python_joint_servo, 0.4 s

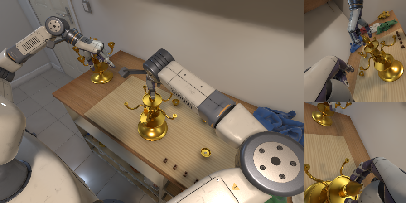R joints 117 30 -96 105 93 -62 37, 517 -1 1135, 0 -1 -100, 75 66 -1, 36, tips 15 21 124, 24 72 125, 6 72 125, -10 41 66, -22 39 58. L joints 93 72 -68 104 125 -68 -33, 493 251 1166, 12 -26 -96, -38 88 -28, 64, tips 15 8 124, 15 -99 126, 6 -43 74, -10 -40 66, -22 -39 59. Torso joints 677. Base. Camera 131 -288 1603, 54 40 -74, 59 -81 -1
right.servo_j([2.038, 0.530, -1.670, 1.830, 1.617, -1.081, 0.647])
right.gripper.move(0.036)
right.move_thumb(0.015, 0.021, 0.124)
right.move_index(0.024, 0.072, 0.125)
right.move_middle(0.006, 0.072, 0.125)
right.move_ring(-0.010, 0.041, 0.066)
right.move_little(-0.022, 0.039, 0.058)
left.servo_j([1.623, 1.263, -1.185, 1.815, 2.189, -1.188, -0.570])
left.gripper.move(0.064)
left.move_thumb(0.015, 0.008, 0.124)
left.move_index(0.015, -0.099, 0.126)
left.move_middle(0.006, -0.043, 0.074)
left.move_ring(-0.010, -0.040, 0.066)
left.move_little(-0.022, -0.039, 0.059)
torso.move(0.677)
base.move(0.000, 0.000, 0.000)

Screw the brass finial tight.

right.servo_j([1.721, 0.480, -1.322, 1.543, 1.980, -1.309, -0.450])
right.gripper.move(0.035)
right.move_thumb(0.016, 0.022, 0.124)
right.move_ring(-0.010, 0.041, 0.065)
right.move_little(-0.021, 0.039, 0.059)
left.servo_j([1.625, 1.264, -1.184, 1.815, 2.190, -1.190, -0.569])
left.move_index(0.015, -0.101, 0.125)
left.move_little(-0.021, -0.039, 0.059)
torso.move(0.676)
